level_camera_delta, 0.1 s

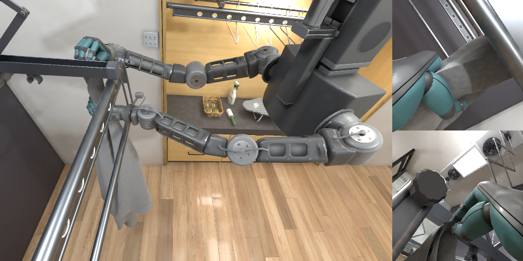R -310 341 566, -16 17 -97, -4 -98 -17, 0, tips 14 38 124, 22 51 126, 5 41 120, -12 43 118. L -335 490 575, -72 -1 70, 70 -1 72, 3, tips 14 -29 123, 20 -47 124, 4 -46 125, -12 -50 120. Base. Camera 2015, 8 73 68, 99 -11 0

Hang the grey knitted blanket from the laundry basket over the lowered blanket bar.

R499496500499500500500t508543474i496470484m501498498 L497498500499500499497t507458480i498521488m501512493r500503499
